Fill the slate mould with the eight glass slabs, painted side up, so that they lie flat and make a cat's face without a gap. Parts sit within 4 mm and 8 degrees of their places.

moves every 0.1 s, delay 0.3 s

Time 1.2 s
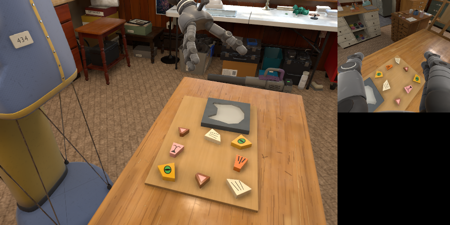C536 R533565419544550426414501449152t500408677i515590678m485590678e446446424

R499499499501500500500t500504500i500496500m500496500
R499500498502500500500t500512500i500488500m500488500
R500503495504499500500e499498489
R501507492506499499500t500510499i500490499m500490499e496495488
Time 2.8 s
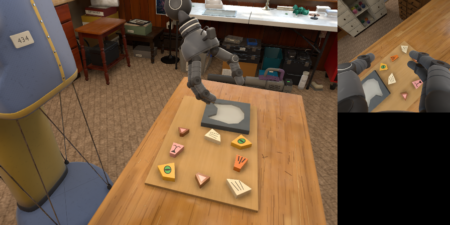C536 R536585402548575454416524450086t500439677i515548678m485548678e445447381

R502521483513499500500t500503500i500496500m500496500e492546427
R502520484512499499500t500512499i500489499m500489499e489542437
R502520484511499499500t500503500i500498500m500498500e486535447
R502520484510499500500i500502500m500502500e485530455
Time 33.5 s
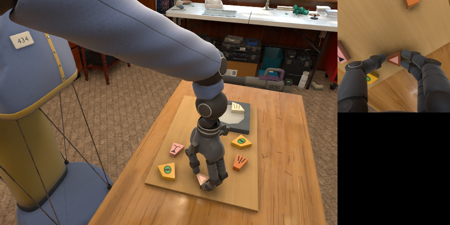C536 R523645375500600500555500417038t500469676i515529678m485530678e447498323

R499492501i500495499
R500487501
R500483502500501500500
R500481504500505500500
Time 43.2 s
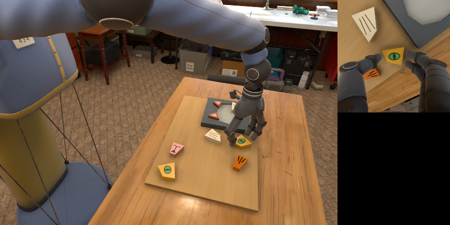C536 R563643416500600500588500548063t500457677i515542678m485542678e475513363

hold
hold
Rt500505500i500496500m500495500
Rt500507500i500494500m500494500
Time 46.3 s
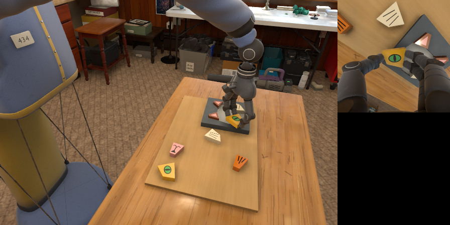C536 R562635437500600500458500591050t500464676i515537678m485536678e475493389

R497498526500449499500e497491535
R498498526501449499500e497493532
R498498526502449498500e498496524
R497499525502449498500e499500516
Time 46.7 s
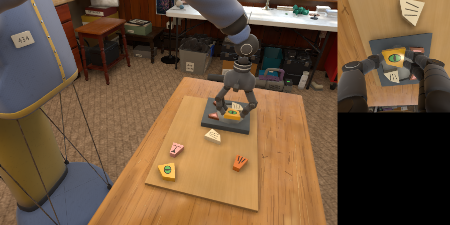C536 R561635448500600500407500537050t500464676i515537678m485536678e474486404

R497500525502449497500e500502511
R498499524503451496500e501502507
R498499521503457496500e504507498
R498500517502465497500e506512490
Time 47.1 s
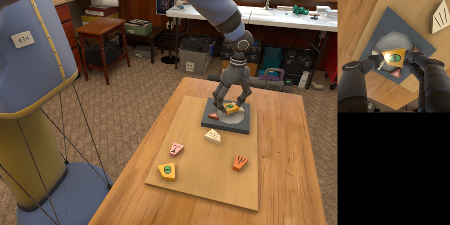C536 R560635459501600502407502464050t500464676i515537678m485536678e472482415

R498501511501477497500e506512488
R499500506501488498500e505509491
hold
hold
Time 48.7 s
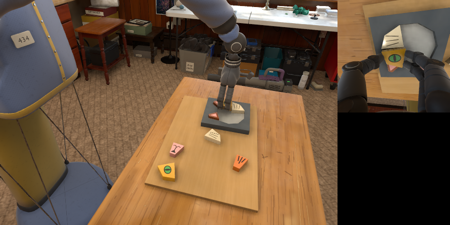C536 R560639471504600508458509410050t500464676i515537678m485536678e475489410

R500503501e504511496
R499501502e504511496
R499499502e504510496
R499500502500499500500e503510495
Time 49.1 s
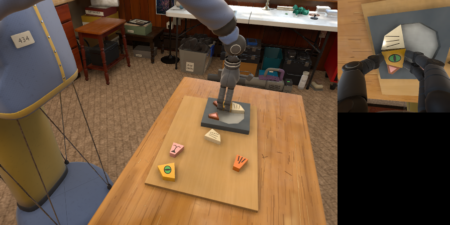C536 R560641471504600508458509410050t500464676i515537678m485536678e477492409

Re503509497
Ri500491498m500492499
hold
hold
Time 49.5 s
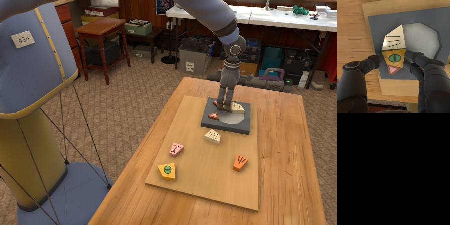C536 R560641471504600509459509409050t500464676i515537678m485536678e478495407

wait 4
Rt500507499i500494499m500494499
Rt500502500i500498500m500498500
Rt500499500i500501500m500501500
Rt500498500i500502500m500502500
Rt500497500i500503500m500503500
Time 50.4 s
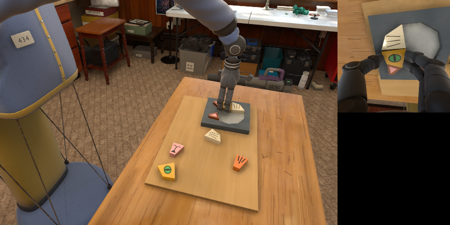C536 R560641471504600508459509409050t500464676i515536678m485536678e478496407

Rt500497500m500503500
Ri500501500
hold
R499497500t500499500
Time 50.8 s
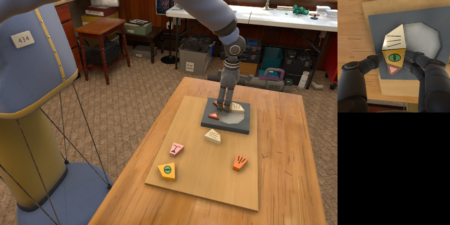C536 R560642472504600508459509409054t500462677i515538678m485537678e478496407

R499493500
R499487500e500501494
R499479500500500499500e499499488
R498474499501501497500m500499500e498497480
R493472492501501492500t500504500i500498500m500497500e495495462
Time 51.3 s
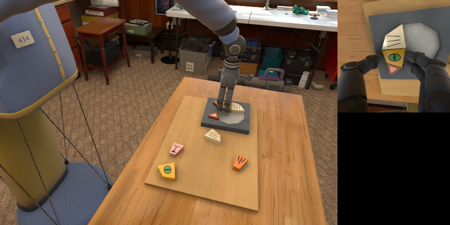C536 R560641472504600508459509409058t500459677i515540678m485539678e478495406

R487476483501502488500t500502500e491492448
R479483468502503483500t500504500i500497500e484485438
R472491457502504481500t500501500i500499500
R466496450502505481500i500499500
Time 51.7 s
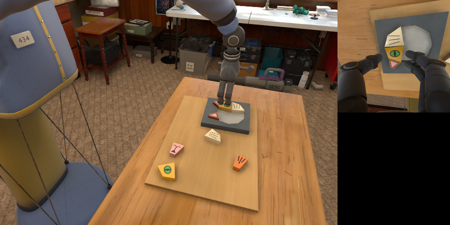C536 R559631470509599509459512410057t500459677i515539678m485539678e476492396

R465500448501505483500t500499500
R466503447499505487500e478492451
R468506449498506491500e481497458
R472508457498505496500e485514455
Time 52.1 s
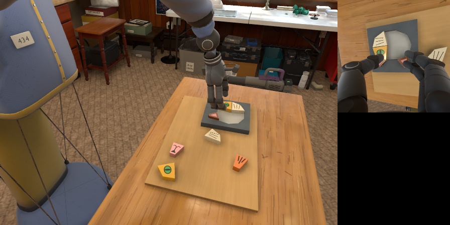C536 R549627453535593510458525413052t500462677i515537678m485537678e467485369

R478511464499504500500e488523456
R486510476e493521470
R493506489499501501500e498516483
R497503498e501511493
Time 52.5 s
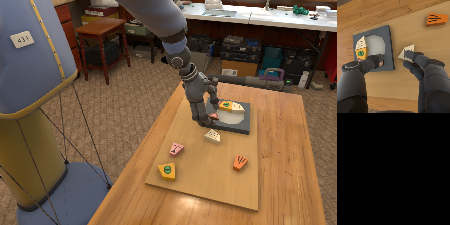C536 R536628432549587506456531416053t500462677i515537678m485537678e459484349

hold
hold
hold
R503500500499500505500
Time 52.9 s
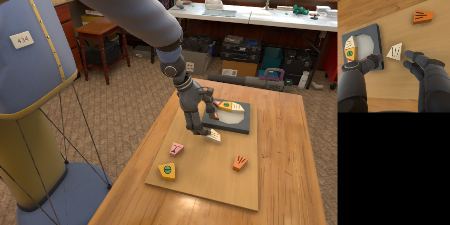C536 R532632425548587505454530416053t500462677i515537678m485537678e457491340

R507502501499500511500
R512505502498500519500
R514508502498500524500
R515510502497500526500
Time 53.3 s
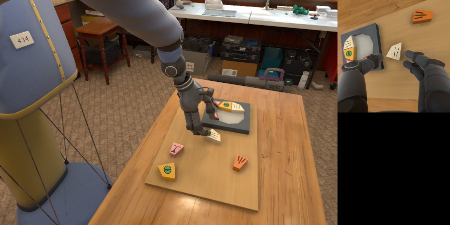C536 R533632425546589504453528416053t500462677i515537678m485537678e457491341

R514513502498500524500
R509516503498501516500
R504517502499501508500
R500515501499500503500
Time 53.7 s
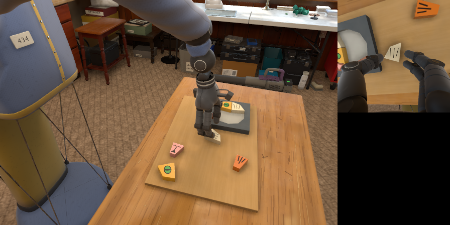C536 R537636425516599502448510415053t500461677i515537678m485537678e464493352

R500510500
hold
R500501501500500500500
hold
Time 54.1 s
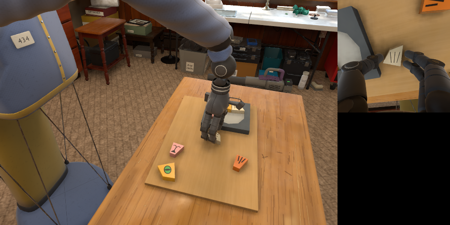C536 R540644425500600500446500416053t500461677i515537678m485537678e470500360

hold
Rt500504500i500496500m500495500
Rt500508500i500493500m500493500
Rt500504499i500497499m500497499
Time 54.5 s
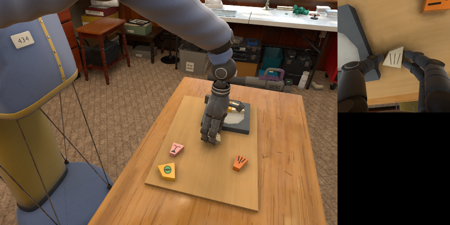C536 R540645425500600500446500416053t500461677i515537678m485537678e471501360

Rt500502500i500498500m500497500
Ri500495500m500499500
Ri500496500m500500501
Ri500496500m500501500
Rt500503499i500500499m500498499
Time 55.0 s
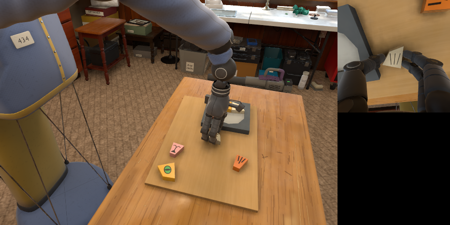C536 R540645425500600500446500416044t500466676i515533678m485532678e471501360

Rt500507498i500497499m500494498
Rt500510497i500494498m500492498
R499498501t500509498
R499494502m500492498
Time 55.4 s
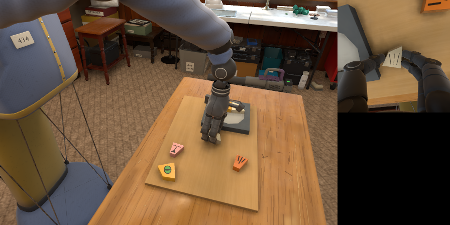C536 R540645425500600500446500416042t500466677i515530678m485532678e471501360

R499490502i500494499
R500484501t500508498e498491502
R500481501500502500500e497488503
R504479505500507500500e499493504
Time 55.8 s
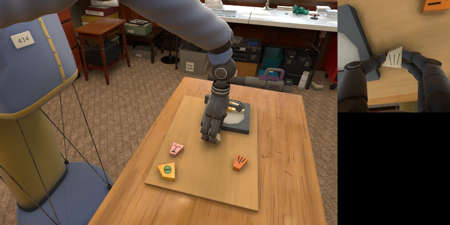C536 R540645425500600500446500416039t500469676i515529677m485531678e470501360

R508482510500514500500
R516488517500526499500
R522494523499536499500
R526497526499542498500
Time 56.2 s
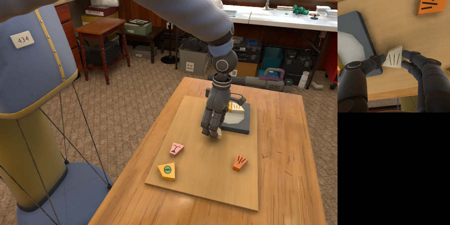C536 R541638426500600500443500418039t500469676i515529678m485531678e469496361

R528498528500545496500
R528499528500546494500e514525524
R526500528500545494500e514525527
R523500525501539494500e512522524
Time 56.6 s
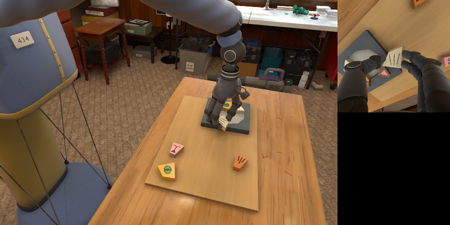C536 R549635434501600499412501453039t500469676i515529678m485531678e473502367

R519500520501532494500e509518520
R512500513501521496500
R505500508500510497500
R502498503500504498500
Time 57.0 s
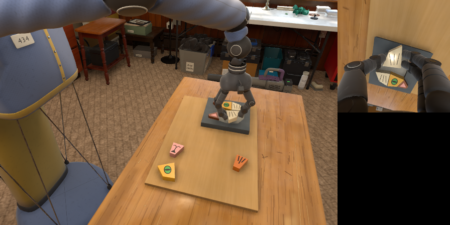C536 R561635445507600497401508515039t500469676i515529678m485531678e479511377

hold
hold
R499499501
R499500501
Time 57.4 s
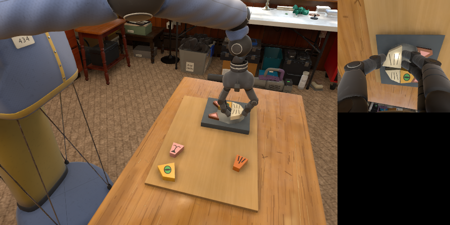C536 R564636448511599496407512534039t500469676i515529678m485531678e480514381

R498501501
R498503500500502500500
R498504500500503500500
R498504500500503500500
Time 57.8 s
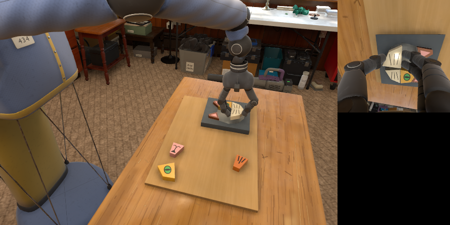C536 R564636448511599496407512535039t500469676i515529678m485531678e480514380

R498504500500503500500
R498505500
R499505500
R500504501
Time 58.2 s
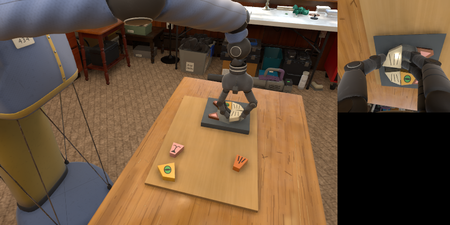C536 R564638448511599496408512538039t500469676i515529678m485531678e480516380

R500504501
R499503501
R499501500
R500499500
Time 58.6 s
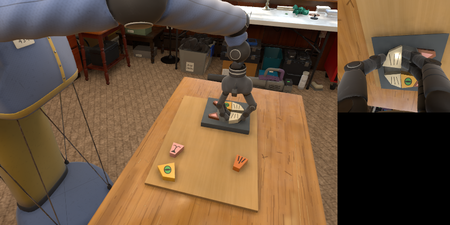C536 R564641448511599496409511540039t500469676i515529678m485531678e481518380

hold
R499499501
hold
R499499501
